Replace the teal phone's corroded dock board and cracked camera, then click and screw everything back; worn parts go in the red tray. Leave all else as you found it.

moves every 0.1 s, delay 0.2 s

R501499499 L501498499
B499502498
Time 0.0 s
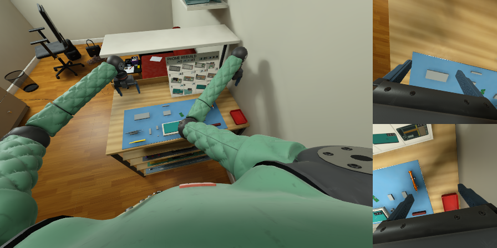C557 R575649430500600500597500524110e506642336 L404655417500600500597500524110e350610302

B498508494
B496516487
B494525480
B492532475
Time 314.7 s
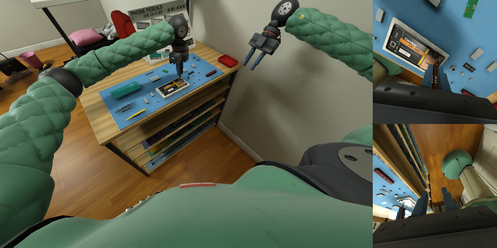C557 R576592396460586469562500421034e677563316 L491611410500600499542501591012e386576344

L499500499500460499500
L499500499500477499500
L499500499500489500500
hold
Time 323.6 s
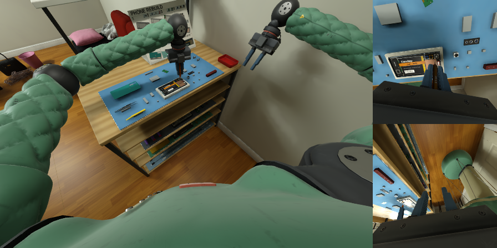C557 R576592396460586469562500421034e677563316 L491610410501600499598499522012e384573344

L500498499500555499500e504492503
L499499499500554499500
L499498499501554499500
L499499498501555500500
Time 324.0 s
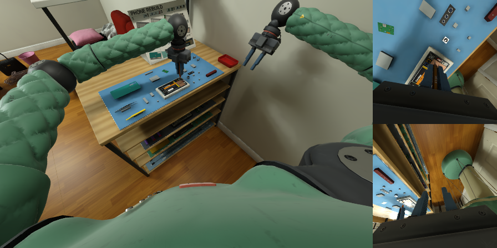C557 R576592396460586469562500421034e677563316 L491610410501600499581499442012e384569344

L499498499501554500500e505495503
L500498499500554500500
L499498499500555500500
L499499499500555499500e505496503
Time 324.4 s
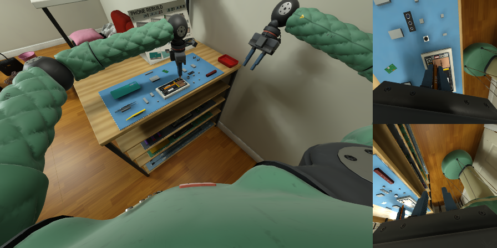C557 R576592396460586469562500421034e677563316 L491610410500600499513499401012e383567345

L499498499500556499500
L500498499501555499500
L500498499501556499500e504497502
L499498499500554500500
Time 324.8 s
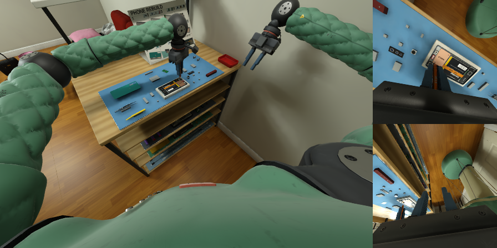C557 R576592396460586469562500421034e677563316 L491610410500600499436499423012e383564345

L499498499500554500500
L500499498500555499500
L499499499501555499500e504498502
L499498499501554499500
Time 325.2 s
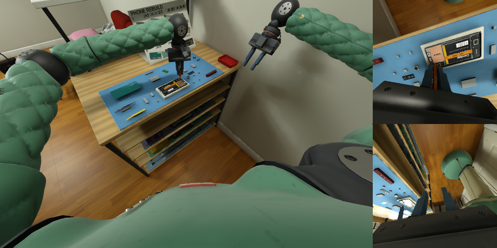C557 R576592396460586469562500421034e677563316 L491610410500600499400500495012e383562345

L499498498500552500500
L500498498500536500500
L500498499500519500500
hold
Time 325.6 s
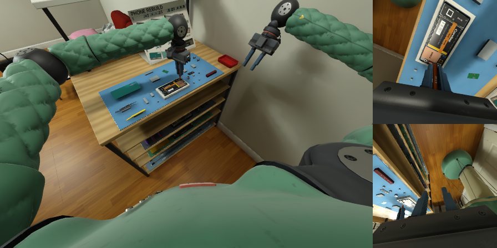C557 R576592396460586469562500421034e677563316 L491611410500600499427500569012e383561345

hold
hold
L499500499
L499502499500495499500e504501502
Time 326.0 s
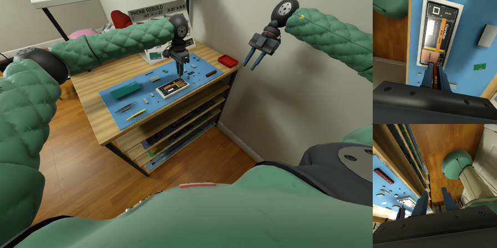C557 R576592396460586469562500421034e677563316 L491611410500600499440500580012e383561345

L499501499500476500500
L499500499501456500500
L499500499500447501500
L499500499500444500500
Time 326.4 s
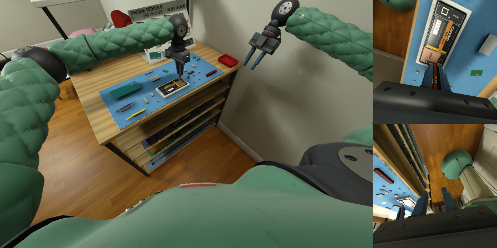C557 R576592396460586469562500421034e677563316 L491610410500600499423500563012e383560345

L499500499500444501500e506506502
L499500499500444501500
L499500499500443501500
L500500498500444500500e506508502
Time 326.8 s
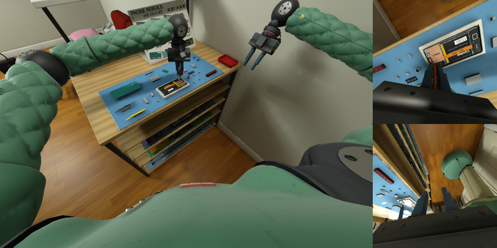C557 R576592396460586469562500421034e677563316 L491611410500600499401500487012e383563345

L500500498500446500500
L500500499500444500500
L500500499500444500500e506508502
L499500498500445500500
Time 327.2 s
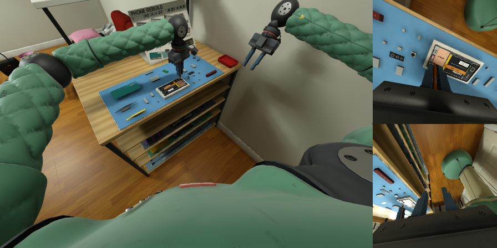C557 R576592396460586469562500421034e677563316 L491611410500600499443499418012e383565345

L499500498500445501500
L500500498500445501500
L500500498500444500500e507508502
L500500499500445500500
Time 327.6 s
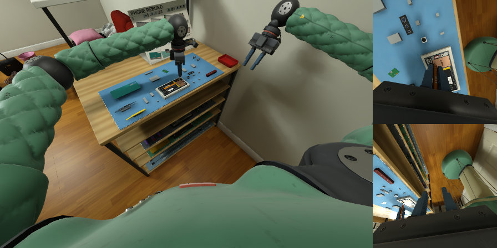C557 R576592396460586469562500421034e677563316 L491610410499600499523499403012e384567345

L500501499500445500500
L500500499500445500500e506511501
L500500499500445500500
L500501499500446500500
